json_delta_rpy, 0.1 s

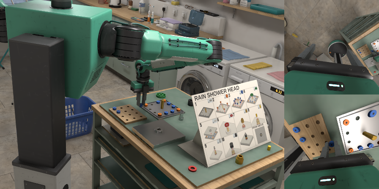R 484 -214 73, -1 0 -100, 67 -74 -1, 18. L 610 294 406, 0 0 -100, 0 -100 0, 110. Base. Camera -1070 -595 837, 89 22 -41, 27 -96 7

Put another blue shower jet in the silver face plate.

{"right": {"position": {"x": 21.1, "y": -5.8, "z": 0.1}, "grip": 0.00}}
